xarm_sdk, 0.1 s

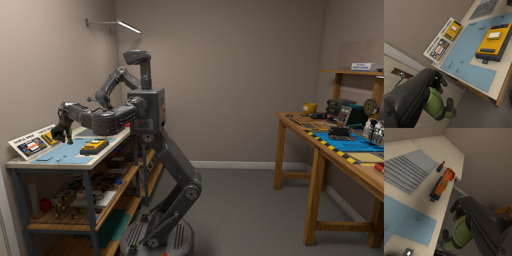R 341 -202 135, 0 -1 -100, -11 -99 1, 30, tips 16 16 107, 16 77 108, 7 44 75, -10 40 66, -21 39 59. L 383 291 132, 0 0 -100, -85 52 0, 19, tips 17 -23 107, 17 -71 108, 6 -43 74, -10 -41 66, -21 -40 59. Base. Camera -300 1425 518, 4 -97 -25, -100 -4 -1
right.set_servo_cartesian([341.2, -201.7, 135.2, 179.7, -0.2, -6.3])
right.set_gripper_position(262)
right.move_thumb(15.8, 15.9, 106.9)
right.move_index(15.9, 77.4, 107.9)
right.move_middle(6.5, 43.6, 74.5)
right.move_ring(-9.6, 40.3, 66.1)
right.move_little(-21.3, 39.5, 59.4)
left.set_servo_cartesian([383.2, 290.8, 132.2, -180.0, -0.1, -121.5])
left.set_gripper_position(166)
left.move_thumb(16.7, -23.3, 106.7)
left.move_index(16.9, -70.7, 107.7)
left.move_middle(6.3, -43.3, 74.3)
left.move_ring(-9.8, -40.6, 65.9)
left.move_little(-21.1, -39.6, 59.2)
base.move(0.0, 0.0, 0.0)

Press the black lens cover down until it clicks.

finish()
